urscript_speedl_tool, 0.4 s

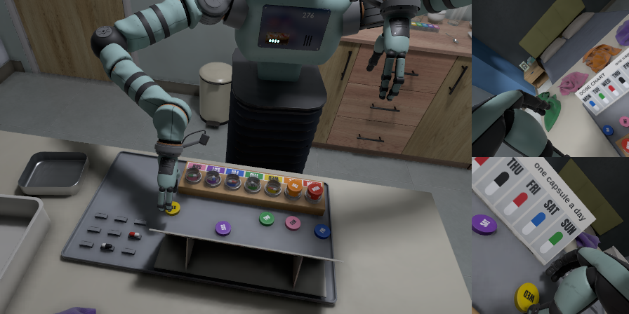R -112 665 518, 0 100 0, -15 0 -99, 46, tips 13 10 104, 17 69 105, 3 68 105. L 301 330 569, 0 100 0, 0 0 100, 81, tips 13 10 103, 18 -89 104, 3 -90 105. Base. Camera 721, 5 70 71, 100 -7 0

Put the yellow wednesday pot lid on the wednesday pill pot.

speedl(in_tool([0.003, -0.005, 0.082, 0.00, 0.00, 0.00]), a=5) # right
rq_move(134) # right
set_thumb([0.000, 0.015, 0.000]) # right
set_index([0.000, -0.012, 0.000]) # right
set_middle([0.000, -0.013, 0.000]) # right
speedl(in_tool([0.000, 0.000, 0.000, 0.00, 0.00, 0.00]), a=5) # left
rq_move(0) # left
set_thumb([0.000, 0.000, 0.000]) # left
set_index([0.000, 0.000, 0.000]) # left
set_middle([0.000, 0.000, 0.000]) # left
set_base([0.000, 0.000, 0.000])
